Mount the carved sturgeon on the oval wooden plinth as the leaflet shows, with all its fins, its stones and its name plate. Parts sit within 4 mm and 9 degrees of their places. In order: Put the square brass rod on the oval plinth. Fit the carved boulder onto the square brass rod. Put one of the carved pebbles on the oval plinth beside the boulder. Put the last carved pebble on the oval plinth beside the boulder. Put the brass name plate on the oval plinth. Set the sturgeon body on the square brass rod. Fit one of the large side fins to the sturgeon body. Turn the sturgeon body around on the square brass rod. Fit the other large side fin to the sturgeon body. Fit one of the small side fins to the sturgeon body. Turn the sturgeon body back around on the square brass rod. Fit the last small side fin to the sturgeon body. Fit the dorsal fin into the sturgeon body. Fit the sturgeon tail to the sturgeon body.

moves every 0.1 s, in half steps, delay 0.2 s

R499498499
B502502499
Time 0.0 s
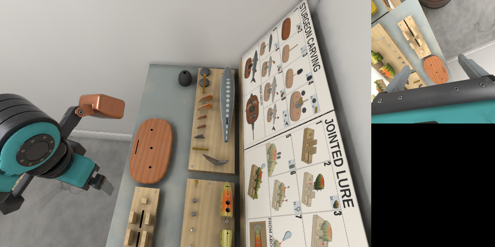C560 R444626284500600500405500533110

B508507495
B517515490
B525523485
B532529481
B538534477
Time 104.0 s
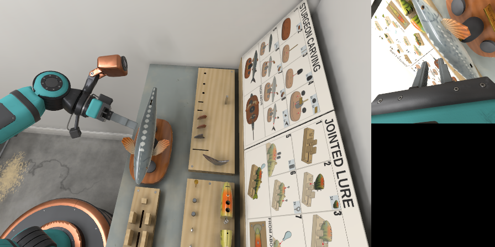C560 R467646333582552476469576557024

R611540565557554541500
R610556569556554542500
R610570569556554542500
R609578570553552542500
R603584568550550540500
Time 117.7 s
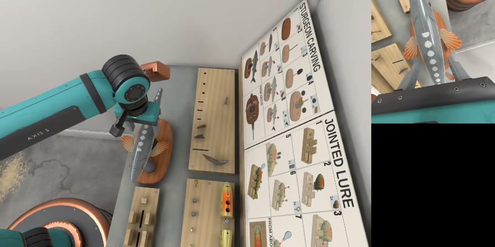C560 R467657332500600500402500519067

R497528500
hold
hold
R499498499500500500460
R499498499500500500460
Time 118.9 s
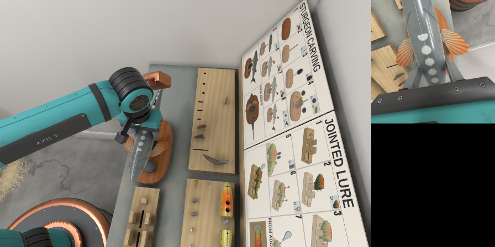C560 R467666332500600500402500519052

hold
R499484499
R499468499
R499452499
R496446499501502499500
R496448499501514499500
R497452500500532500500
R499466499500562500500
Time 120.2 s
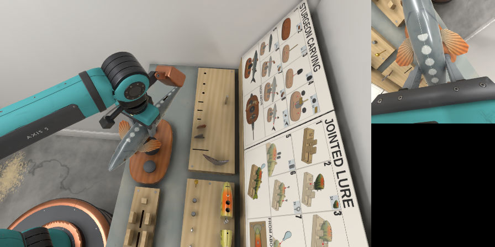C560 R467654332499600500421499561052

R497496500500626500500
R499496499500626500500
R499496499500626500500
R497498500499626499500
R497500500499626501500
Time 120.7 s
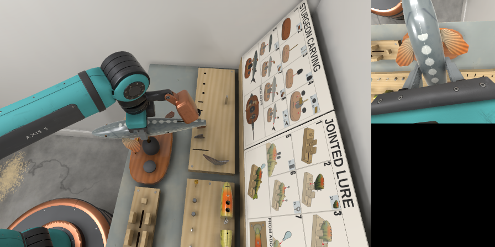C560 R467654332500600501500499600052

R497500500499626501500
R499500499500626500500
R499500499500626500500
R496500499500622500500
R496500499500616500500
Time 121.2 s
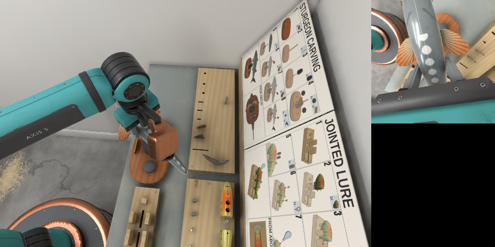C560 R467654332500600500585500553052

R497498500500594500500
R497498500500568500500
R499498499500538500500
hold
R499496499501506501500
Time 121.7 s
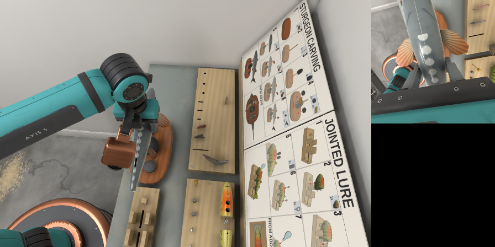C560 R467655332501600500599499489052

hold
hold
hold
hold
R497498500
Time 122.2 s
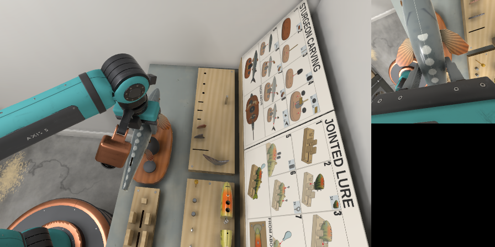C560 R467655332500600501598500481052

R499504499
R499508499500502500500
R497510497
R497510497
R497510500
R497510500
R497512500
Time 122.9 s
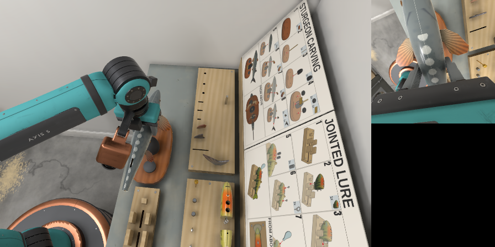C560 R467657332500600501598500480052

R499512499
R499512499
R499510499
R497510500
R497510500
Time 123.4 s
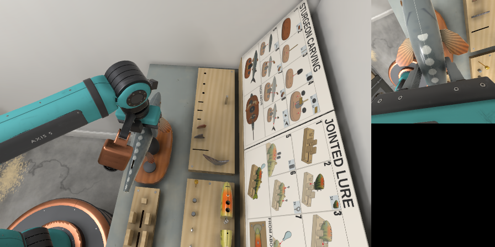C560 R467660332500600501598500480052

R497512500
R499512499
R499512499
R499510499
R497510500
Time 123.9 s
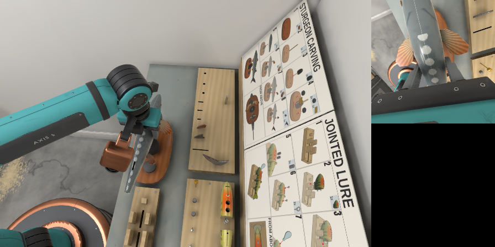C560 R467664332500600501598500480052

R497508500
hold
R497500500501500499500
hold
hold
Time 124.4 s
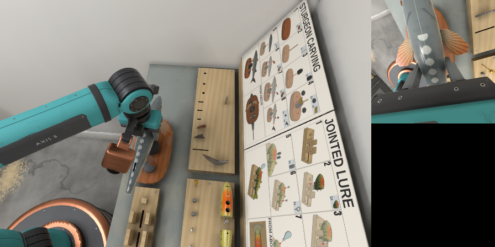C560 R467666332500600501598500480052

R499498499
R499496499
hold
hold
R497496500
R497498500500500500520
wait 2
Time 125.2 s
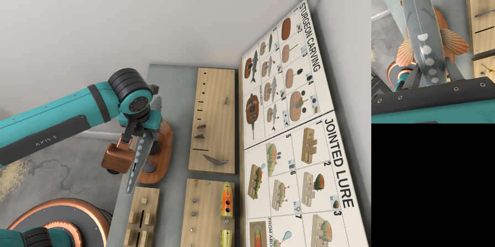C560 R467666332500600501598500480052

hold
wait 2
R499484499
R499472499
R499458499
R499450499500498500497
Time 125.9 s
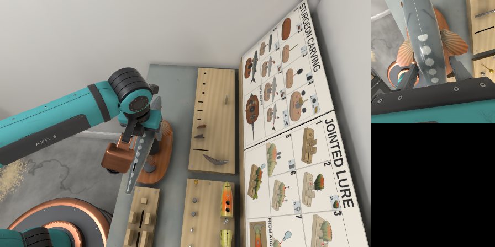C560 R467665332500600501598500480072

R504442501499494499500
R517438505498482496482
R552448517495454490500
R586466526494424486488
R610496536489400485500
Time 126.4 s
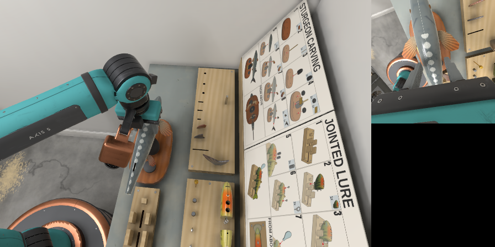C560 R469654333501600500599499486051

R614522543486388485493
R610544548485382487500
R603560550484380488496
R595574550484378491500
R589582550484382491497
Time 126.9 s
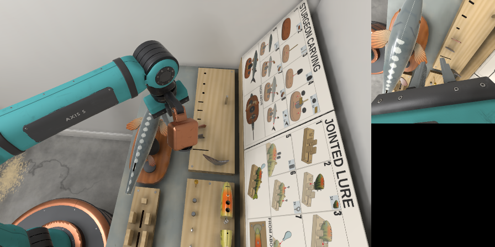C560 R491656341511599497582492556028

R578586545485396492500
R563586538487414494500
R542574525491442495500
R525556514496466496500
R510532507500484497500
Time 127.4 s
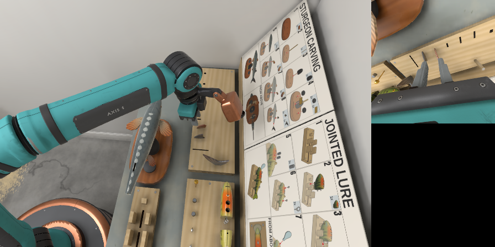C560 R508673351518598497521499598025

R501514501
hold
hold
hold
R500514500500500500495
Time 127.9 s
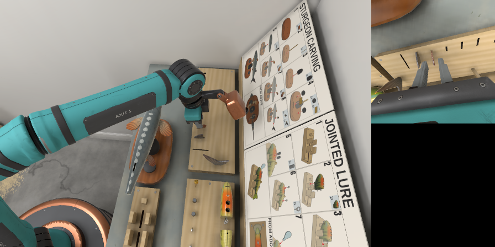C560 R510680352519598498510500599025

R501530499500502500491
R503544497
R503544497
R500530497
hold
R497502500
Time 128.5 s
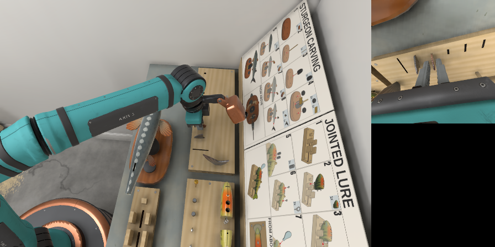C560 R511687352519598498511500599016

R497500500499500499484
hold
hold
hold
hold
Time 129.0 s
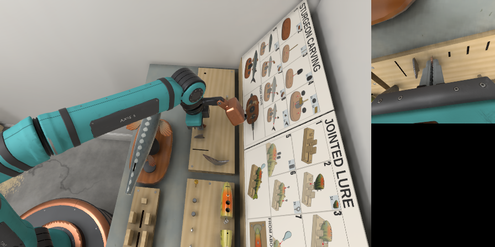C560 R511688352520598497511500599003

hold
R499484499
R499468499499498501500
R491444495493488502500
R480428490483472504500
R461418481469448507500
R449414473457428512500
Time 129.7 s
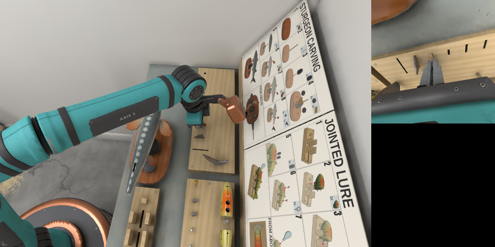C560 R510683352519598496507503600003

R439416467447414514500
R437420465444408514500
R436426464441406515500
R437430465441406515500
R436434467441406517500
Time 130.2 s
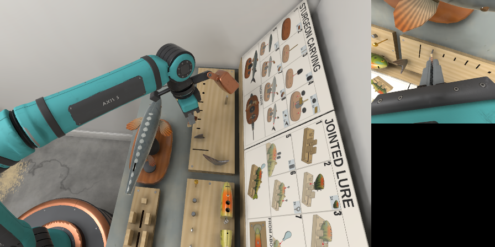C560 R500666346520595474454532583003

R437438468441406517500
R437442468442406520500
R436448470439406523500
R435456468436410526500
R433462470434412529500
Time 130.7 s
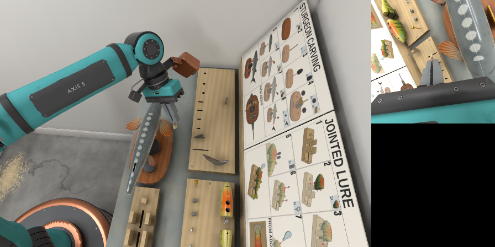C560 R489655339533584456415546524003

R433472470431416532500
R432478468427420534500
R430488470424424534500
R430494470420428536500
R430504470417432536500
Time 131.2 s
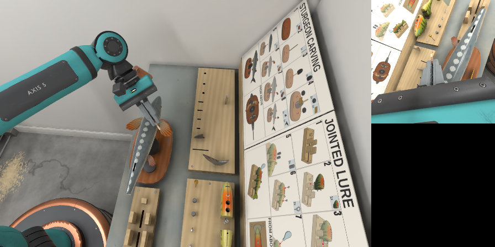C560 R475648333550567445416521449003

R432512471414438536500
R432520471413442535500
R431526473410446535500
R432532471407448535500
R436536472407450535500
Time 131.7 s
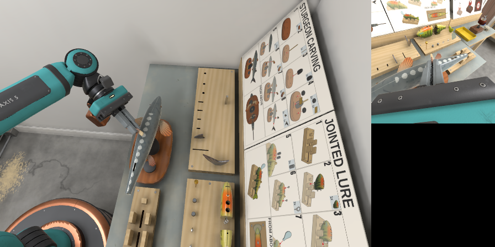C560 R460650326566543439457456421003

R442540472407450535500
R452542473407452535500
R467544471410452535500
R488544471417456530500
R510536474440468522500
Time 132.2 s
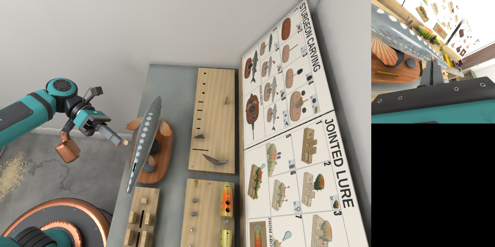C560 R449657321579523444494411456003

R524524479464482513500
R523512489483492507500
hold
hold
hold
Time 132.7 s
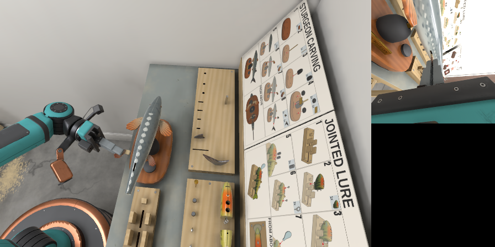C560 R451664317588514454514401497003

hold
R500498497
R505498497
R510498495
R512500495
R512500495500498500500
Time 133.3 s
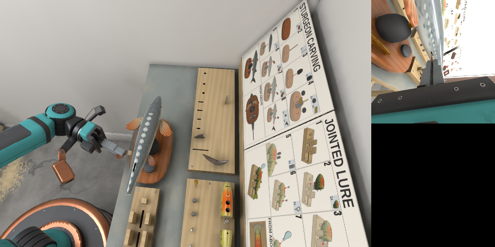C560 R452664316588514454514401497003

R512500495
R512500495
R512498495
R512498495
R512498495
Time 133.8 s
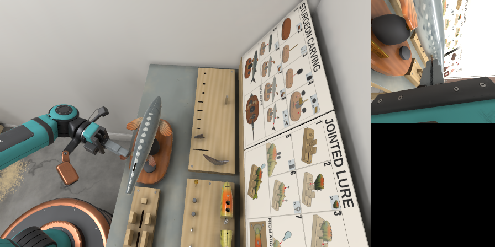C560 R455664316588514455514401497003

R510498495
R505498497
R501498499
hold
hold
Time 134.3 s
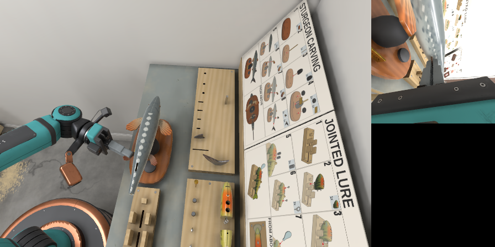C560 R457664315588514455514401497003

R499498499500498500500
R500498497500494500500
R500496497499490501500
R501496496499488501500
R503496497499486501500
R507498495500486500500
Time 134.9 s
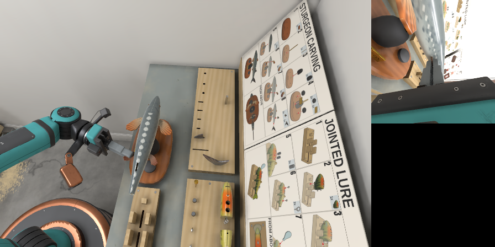C560 R457664315590514459515401498003

R510498495500486500500
R511498494500486500500
R511498494500486500500
R511496494500486500500
R507496495500488500500
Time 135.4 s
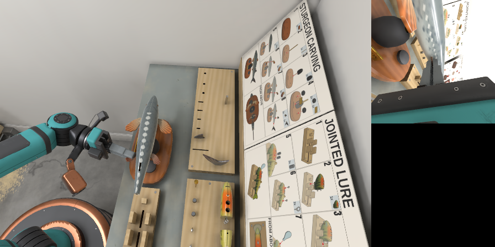C560 R459664314594514468515401500003

hold
R501498499
hold
hold
hold
hold
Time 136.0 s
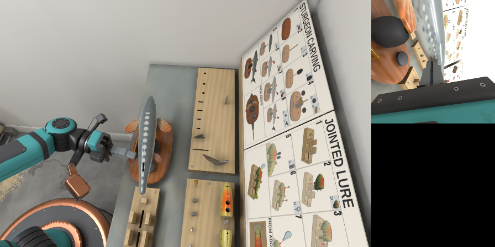C560 R460664314595514473515401501003

hold
R501498499
R503498497
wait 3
R499498499500500500521
hold
hold
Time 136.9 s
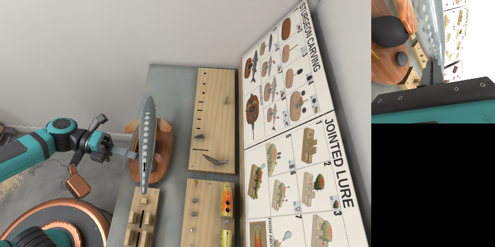C560 R460664314595514473515401501003

hold
hold
hold
hold
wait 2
R486494501
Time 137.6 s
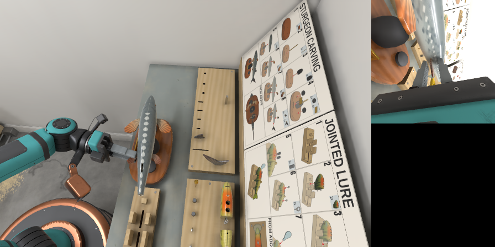C560 R460664314595514473515401501024

R472492502
R455490502503500500500
R448486504507504498500
R449474508529516494500
R461462511553530489500
R485454514578542484500
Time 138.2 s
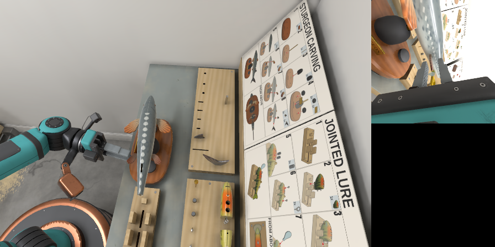C560 R455663314595514473515401500024

R509452514591548482500
R529452513597552482500
R540456512598554480500
R547458513598556480500
R553460515597556479500
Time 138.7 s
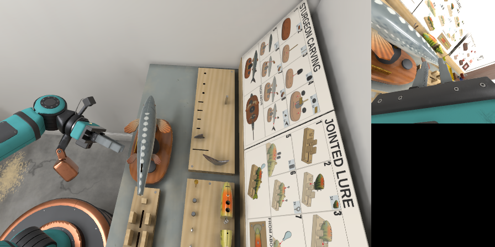C560 R452655317587524457499414449024

R556462515595556478500
R558466517595558475500
R558474517593560474500
R559480518592564472500
R561488519588568471500
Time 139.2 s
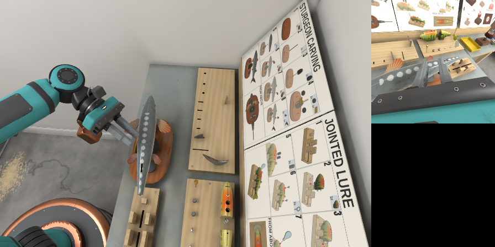C560 R463647321572547449460469414024

R559494521583574473500
R559504521579578474500
R558512522577582477500
R555518522574584480500
R554524524570588482500
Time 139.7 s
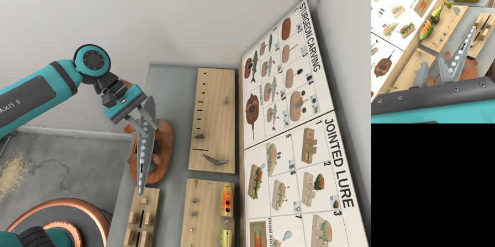C560 R476645325558566452421529445024

R552532525566590484500
R552538525563592487500
R552544525560594490500
R551548527559596491500
R551552530556598491500
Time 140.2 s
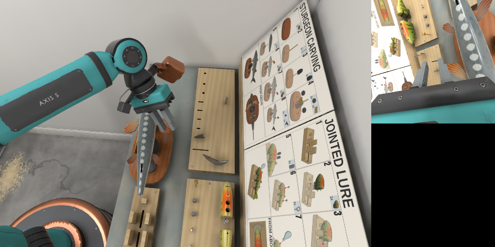C560 R487651331538583460415549521024

R553556531556598491500
R553562531556598491500
R554566532555596493500
R553570528552588493500
R547574526544578493500
